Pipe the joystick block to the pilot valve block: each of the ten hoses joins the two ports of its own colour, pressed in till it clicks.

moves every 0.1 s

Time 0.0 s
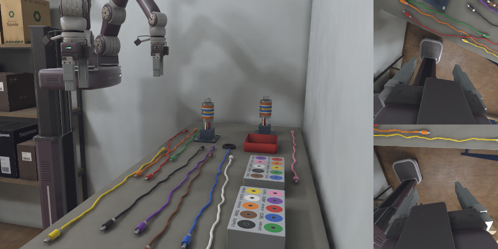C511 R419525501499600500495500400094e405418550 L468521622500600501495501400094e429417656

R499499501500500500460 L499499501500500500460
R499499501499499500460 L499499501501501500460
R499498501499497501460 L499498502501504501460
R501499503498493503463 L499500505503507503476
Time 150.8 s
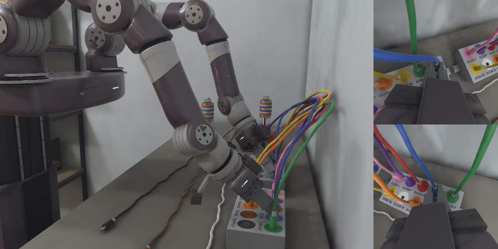C511 R544579413569570517523500403013e471479415 L561578472548574453430500428012e509471506

R495518503500499506500 L496517501503500505500
hold
hold
hold
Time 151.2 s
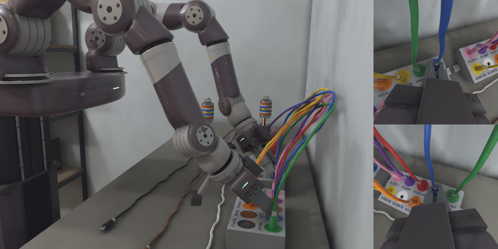C511 R544580413568571517524500403013e471479414 L561578472547575454430500428012e509471506

hold
R496514503
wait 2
R496512503 L496512501502500503500
R497509503500500503500 L497509500501500502500
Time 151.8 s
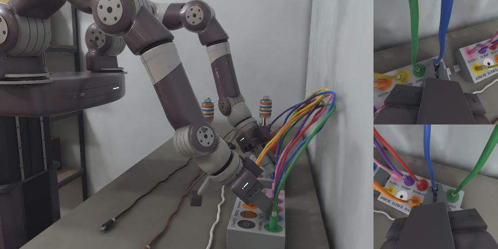C511 R544580413568571517524500403013e471479414 L561578472548575454430500428012e509471506

R498505503500500502500 L498505500501500502500
R498502502501500501500 L498502500500500501500
R499499502501500500500 L499499500500500500500
R499497502 L499498500
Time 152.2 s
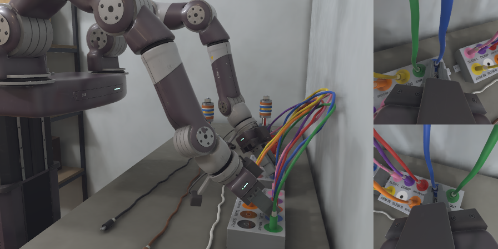C511 R544580413568571517523501403013e471479415 L561578472548575454431500428012e509470506

hold
L499497500499500499500
hold
hold
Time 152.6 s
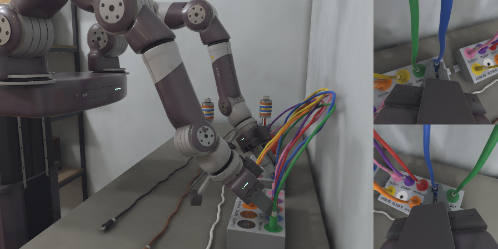C511 R544580413568572517523501403013e470478415 L561578472548575454431500428012e509470506

R499497502500499499510 L499497500499500499510
R499497502500499499509
hold
hold
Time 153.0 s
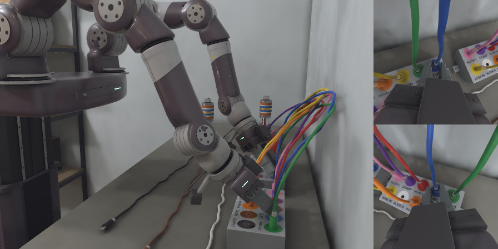C511 R544579413568571517524500403022e470478415 L561577472548574453431500428022e509470506

R499499500 L499500501
R494494499 L496495504
R488488498 L491488508
R480480496500500501500 L485479513501501501500
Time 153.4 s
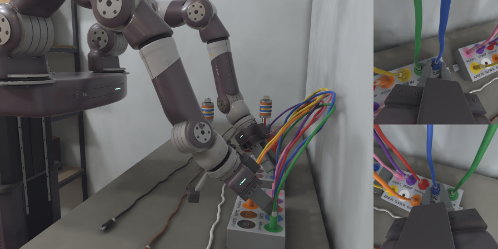C511 R542577413568571517524501403022e469475414 L560575473548574453431500428022e508467507

R473474495499499503500 L480473518503502502500
R466469493498498505500 L475467522505503504500
R461468493497497508500 L472466526507503506500
R459474498496495512500 L469472529510505508500
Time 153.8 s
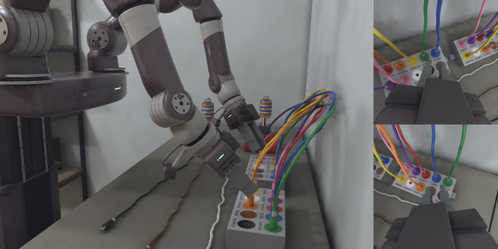C511 R529565410563576517526500403022e461460413 L551563482543579457428501430022e503451513

R459483504494494515500 L467482531513507510500
R461492508493493517500 L468491531514509511500
R464498511493493517500e507473505 L469498530515509511500e495489505
R465502513494492517500 L469502530515509510500
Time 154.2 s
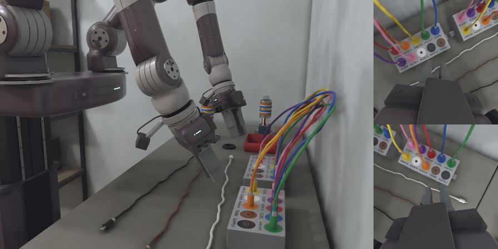C511 R513560412544589514535497406022e459446415 L538558494526591469420502439022e498440517

R467505513494492516500 L471503528514509509500
R478504509496495510500e504495507 L480503518509506506500
R490501504e496501505
R496500501500500502500e493505504
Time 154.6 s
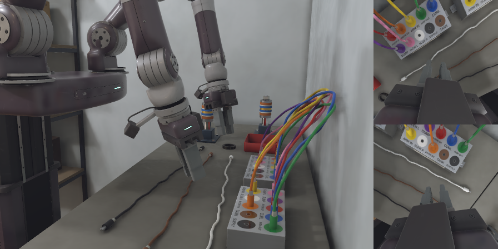C511 R504561415530595511542497409022e460442418 L530559502516596479415503447022e498437518

Re491506504 Le501502499
Re490508505
R493501503498498503505 L495501506503502502505
R483503507496495507500 L486503515507505505500
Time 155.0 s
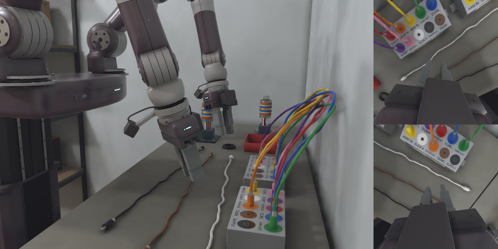C511 R504561415528596511543498410027e457444420 L529559503515597480415502448027e497437518

R477503510495493511500 L482504521510507506500
R477504510494493512500 L482505522510508506500
R478505509494493512500 L484504522510509506500
R479504508494493512500 L485504522510509506500
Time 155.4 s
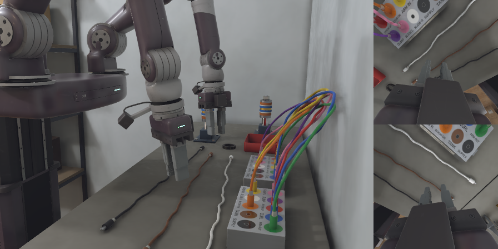C511 R495563419512599505552498415027e466439422 L523560511504600493409501458027e498437519

R479504508493493512500 L486505524511509505500
R480504509493492511500 L488505525512510505500
R481504509492491511500 L489504527513511506500
R482503508491490512500 L491504529514512506500
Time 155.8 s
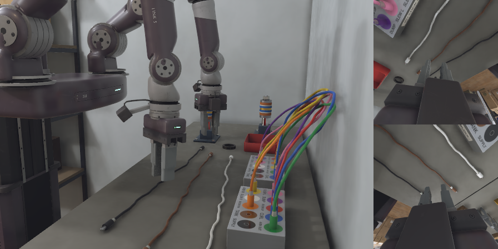C511 R487565424495600496562500422027e472439428 L518563522497600509404499472027e499438519

R483503508490489512500 L493505530514513505500
R485504509490489512500 L496505530514514504500
R486504509490489511500 L498504530514514503500
R486504510490489511500 L498504531515514502500
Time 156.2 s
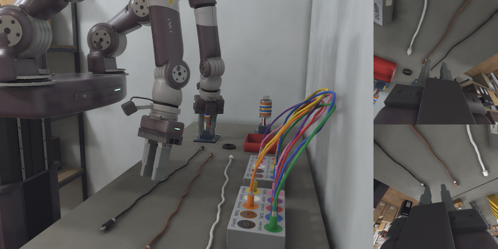C511 R481567427480596480574501433027e475443438 L516565534494596528401497491027e502442520

R485504510489488510500 L498504532515514501500
R485503510489488510500 L498504532515514500500
R484503510488489509500 L497504532515514499500
R484503510488489508500 L496504532515513498500
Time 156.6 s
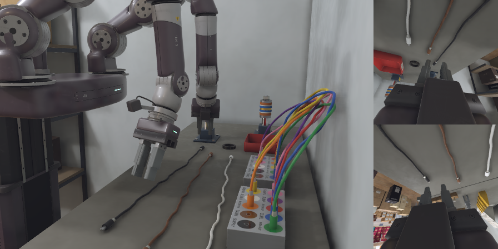C511 R475568431472587460584502446027e477449451 L516567548501588548401496510027e505447521

R482504511487489507500 L494504533515513497500
R480504511487490506500 L492505533515513496500e513523507
R478509509487491505500 L491509535515512494500e515532512
R477515505487492504500 L492515536514511493500e516541519
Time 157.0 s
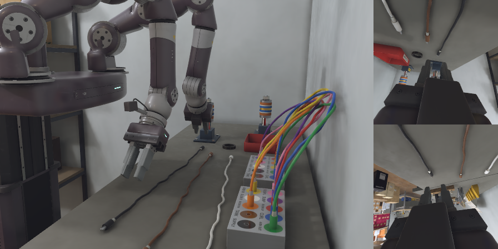C511 R467571436472575440591501459027e476458468 L514570562516576563404498527027e510457525

R482518500491494503500 L495518528510508495500
R489517496495497502500 L498517518506504497500
R492517493498498501500 L499517513504502498500
R494517492499499500500 L499516511503502499500
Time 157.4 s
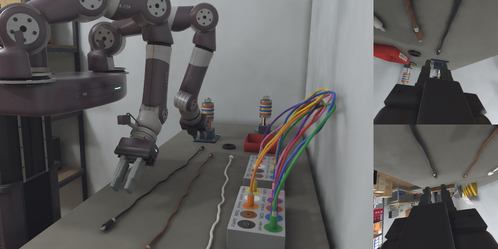C511 R461578435474567431594500465027e476470475 L513578571525568569406500534027e512470531

R494516493 L498515510
R495513494 L498512507
R498507497500499500500 L499507504
hold
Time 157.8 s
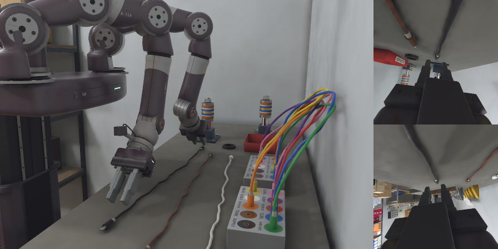C511 R460584433474567430594500465027e477476474 L513583575526568569406500535027e508476535

hold
hold
hold
L499498499
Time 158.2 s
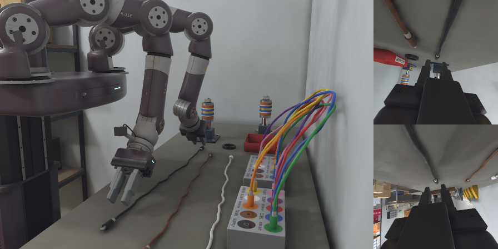C511 R460584433475567430594500466027e477475474 L513583575526568569406500535027e508476535

R499500498
Le488500498
Le488500498
Le489500498
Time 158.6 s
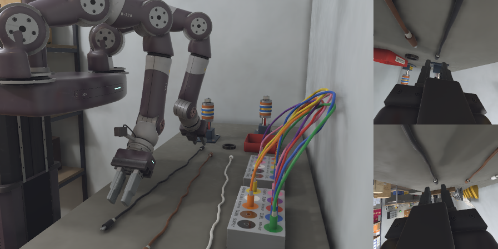C511 R460584432475567430594500466027e477476474 L513583575526568569406500535027e508475535

Le490501499
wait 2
R497504494 L500503504
R495509487 L500508509
R494512483 L501511512
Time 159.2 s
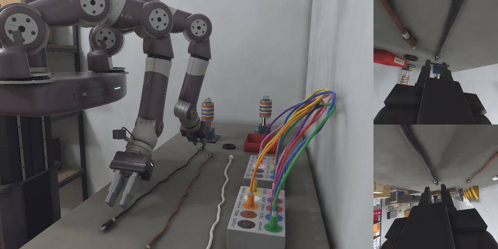C511 R459586430475567430594500466027e478478473 L514585577526568569406500535027e508477537

R493513483 L502512513501499500500
R494513485500500499500 L502511512
R495511487 L502510510
R496508490 L502508508
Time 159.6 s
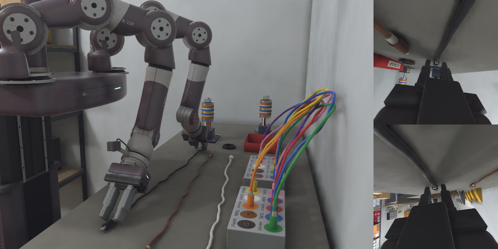C511 R457591424474567430594500465027e480483468 L515590582525567570406499534027e508483542

R497506494 L501506505
R497505496 Le491504502
R498505495500499500473 L499503502500500500473
hold
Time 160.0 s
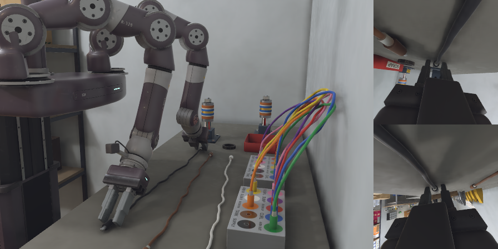C511 R457592423474567431594500465016e480484467 L515591583526567570406500535024e505483543

hold
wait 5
R498505497
R498505497500500500500
hold
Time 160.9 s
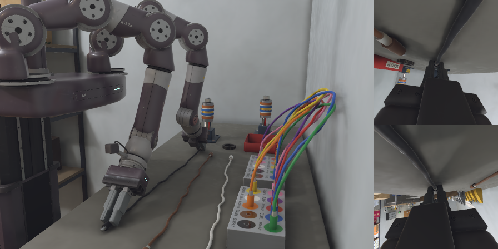C511 R457592423475567430594500466013e480484467 L515591583526567570406500535012e505483543

hold
R498498497e485495492 L500496500
R498488498501501500500e470485485 L500486499499500501500
R498473501502502499500 L499472497498499501500
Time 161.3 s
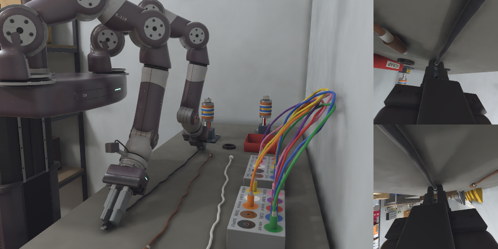C511 R457590423475567430594500466013e474482464 L516589583525568569406499535012e505481543

R497462503504502499500 L495461495497497501500
R497455505506504499500 L494453493494495503500
R499450507508506499500 L495449491492493504500
R502455505510508498500 L496455486489490505500
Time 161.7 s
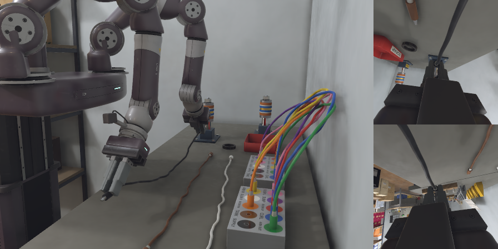C511 R458572425474574438592500461013e469460460 L514571581519574565404499529012e501459542

R504465502513510497500 L496464482487488506500
R507476499513511495500 L499475478486487505500
R509484497513512494500 L501484477485487504500
R510491496512512493500 L502491477485486502500
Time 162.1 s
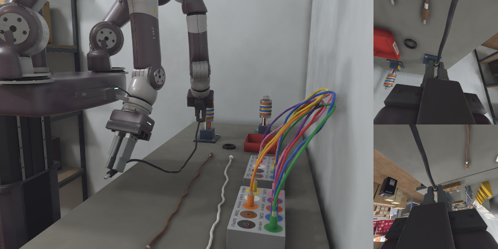C511 R461561426471586457585503448013e465443448 L514560573502586552401496512012e497442539

R510495495512512492500 L502494476485486501500
R510497494511511491500 L502496475485486500500
R511497493510511490500 L503497474485486498500
R512497492510512490500 L503497474485486497500
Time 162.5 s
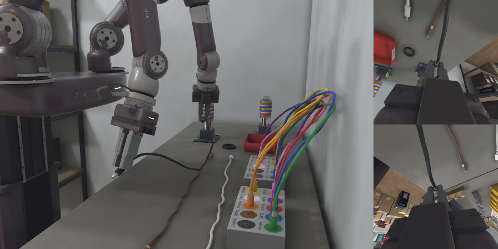C511 R466559424477594477575503434013e462437437 L515558563494594532400496492012e497437539

R513497492510512489500 L503496473486486497500
R513497491509511489500 L502496472486486496500
R513496491509511488500 L501496471485486496500
R514496492509511488500 L501496470485486495500
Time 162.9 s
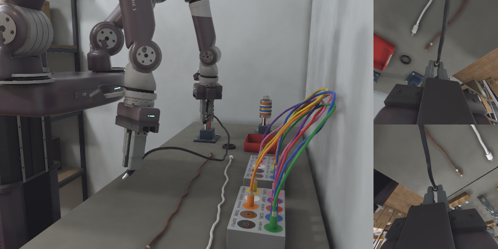C511 R472558420490599494563502423013e460433427 L517557551494599512404498473012e495434540

R515496492509511487500 L501496469485487494500
R515495490508511487500 L501495469486487493500
R515494488508510486500 L501494470486488493500
R516493489508510485500 L501493470486488493500
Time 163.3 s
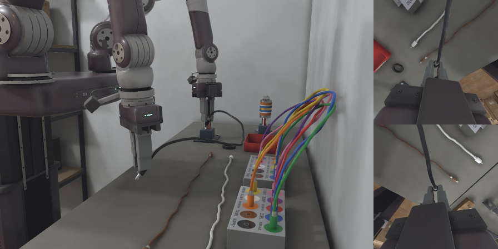C511 R479556415507600505550501414013e454432420 L518555539503600492410499456012e493432539

R516493490508510485500 L502493469485488492500
R518493489507510485500 L505493467485488492500
R520493487507509485500 L508492466485488492500
R524492485508509485500e485513494 L512492463485489491500e493502496
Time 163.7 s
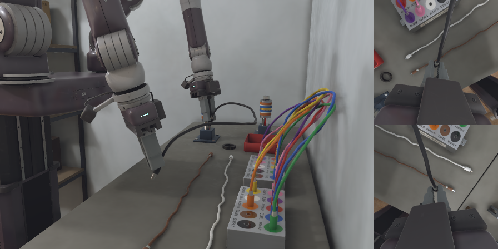C511 R486554411529595513537501407013e441438419 L520552526516595474419498441012e488432537

R527491483508510485500 L516492461485489491500
R532493482507509488500e504511487 L524494457487490494500
R537496482507507490500 L531496454488491496500
R542504488505505492500 L535504455490493496500
